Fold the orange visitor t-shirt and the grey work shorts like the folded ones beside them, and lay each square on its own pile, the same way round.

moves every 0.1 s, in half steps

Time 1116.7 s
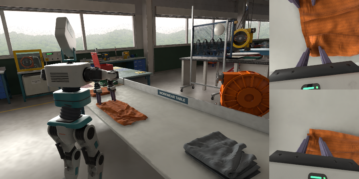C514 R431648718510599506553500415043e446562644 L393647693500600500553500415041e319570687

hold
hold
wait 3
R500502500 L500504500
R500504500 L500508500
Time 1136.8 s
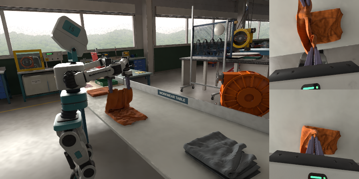C514 R478595635506600504551500414004e459536559 L440595612500600500551500414004e417532684

R484500531500492500500 L493500521500494500500 B500500482
R487500530500492500500 L491500521500492500500 B500500484
R487500528500494500500 L492500519500492500500 B500500486
R487500528500494498500 L493500519500494500500 B500500487
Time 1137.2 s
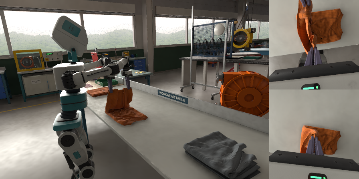C514 R478595636506600504551500414004e455536561 L439595612500600500551500414004e420532685

R490500524500494498500 L494500517500494502500 B500500489
R491500521500494500500 L495500513 B500500491
R492500519 L495500511502496500500 B500500492
R492500517500496500500 L495500511e494494509 B500500494
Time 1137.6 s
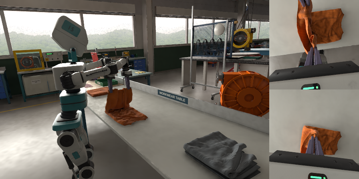C514 R477595637506600504552500415004e452536563 L439595613500600500552500414004e421533686

R495498511 L496500509500496500500e491492510 B500500496
R495500511500498500500 L496500507
R496500509 L497500505500498500500
R497500505500498500500 L499498504
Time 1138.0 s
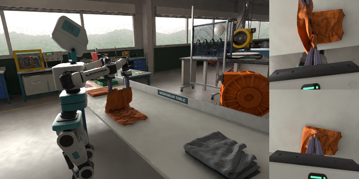C514 R477595639506600503553500415004e450536565 L439595614500600500553500415004e420532687

R497500503
hold
hold
R500500500
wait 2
R500502498 L500502498
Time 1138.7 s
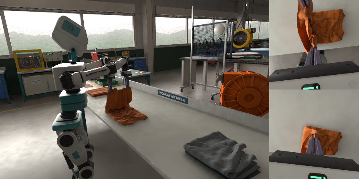C514 R476595639506600504554500416004e450536566 L439594615500600500553500415004e420532687

R503504497 L503504497
R506506491 L506508491
R507510487 L507512487
R510516482 L510516482
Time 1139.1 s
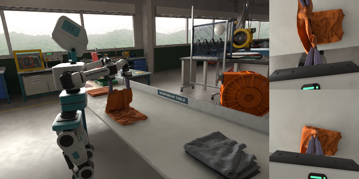C514 R477597637506600504554500416004e451536564 L440597613500600500553500415004e422532686

R513520478 L514520477
R516526475 L517524471
R519528470500498498500 L519528470
R520530468 L522532468500498500500
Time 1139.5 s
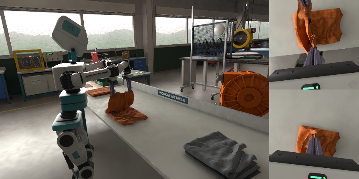C514 R481602631507600504554499416004e454539558 L444602606500600500554501416004e426535680

R522534466 L523534464
R522536466502500500500 L523534464
R520534466 L520534466
R520534466502500499500 L522534466
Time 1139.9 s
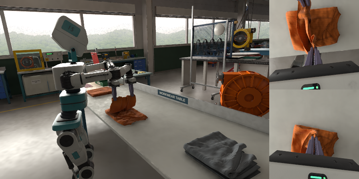C514 R486610624507600505554500416004e458543550 L449610599499600501554501416004e430539672

R522534466 L520536466
R520536466 L520536466
R520536466502500499500 L520536466
R520536466 L520536466
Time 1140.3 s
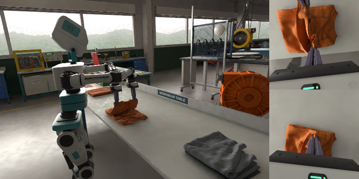C514 R491618616508599506555501416004e460547542 L453618591499600500554501416004e433544664

R520538466502500499500 L520536466502500500500
R520538468 L520538468e510514457
R520538468502500499500 L519538470
R519538470 L517538469
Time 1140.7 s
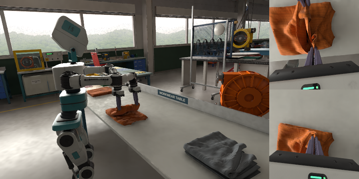C514 R495626609509599508555502416004e461552535 L458626584499600502554502416004e435548655

R517540471 L517540469
R517540471502500499500 L519540472500500500500
R517540473 L519540474
R516536477 L514536477502500500500
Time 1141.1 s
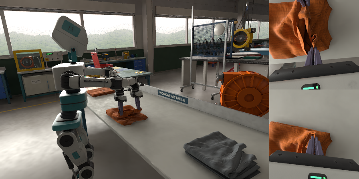C514 R499635603510599509555502416004e461556530 L461635578498600502554503416004e435554646

R515532481502500500500 L513532480
R510526484 L510526484
R508520485 L509520488
R506514491 L506516491
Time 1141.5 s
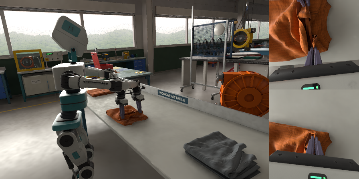C514 R501640600509599510555503416004e461559527 L464641575498600503554503416004e435557641

R505510495 L503510495
R503506497 L503504497
hold
hold
hold
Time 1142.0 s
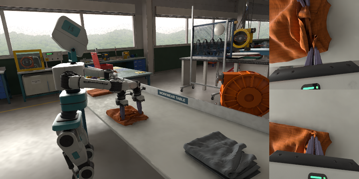C514 R501642599510599510555503416005e461560527 L464642574498600503554503416004e435558639

R500500500500500500510 L500500500500500500510
hold
hold
hold
R500500500500500500497
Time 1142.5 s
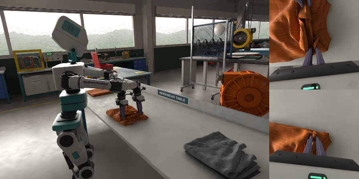C514 R501642599510599510555503416015e461560527 L464642574498600503554503416014e435558639

hold
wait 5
R500500500500500500503
hold
hold
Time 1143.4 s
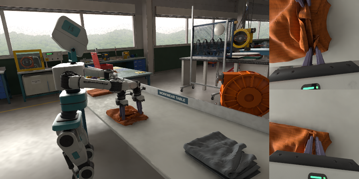C514 R501642599510599510555503416012e461560527 L464642574498600503554503416014e435558639

hold
R500500500500500500497
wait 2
R500500500500500500509
hold
